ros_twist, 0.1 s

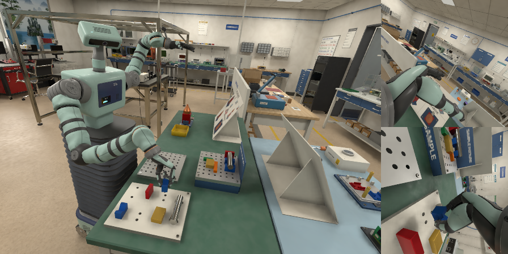R 616 -328 67, 18 -46 -87, 94 35 0, 8, tips 13 24 104, 13 54 105, 6 37 54. L 446 271 534, 88 -37 -28, -39 -92 0, 81, tips 13 10 103, 18 -89 104, 3 -89 105. Base. Camera 858 -808 548, -29 87 -41, 94 34 7

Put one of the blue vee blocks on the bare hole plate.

right_twist: {linear: {x: -0.014, y: 0.083, z: 0.012}, angular: {x: 0.00, y: 0.00, z: 0.67}}
right_gripper: {position: 0.000}
right_thumb: {thumb_x: 0.000, thumb_y: 0.000, thumb_z: 0.000}
right_index: {index_x: 0.000, index_y: 0.000, index_z: 0.000}
right_middle: {middle_x: 0.001, middle_y: 0.010, middle_z: -0.007}
left_twist: {linear: {x: 0.000, y: 0.000, z: 0.000}, angular: {x: 0.00, y: 0.00, z: 0.00}}
left_gripper: {position: 0.081}
left_thumb: {thumb_x: 0.000, thumb_y: 0.000, thumb_z: 0.000}
left_index: {index_x: 0.000, index_y: 0.000, index_z: 0.000}
left_middle: {middle_x: 0.000, middle_y: 0.000, middle_z: 0.000}
cmd_vel: {linear: {x: 0.000, y: 0.000}, angular: {z: 0.00}}
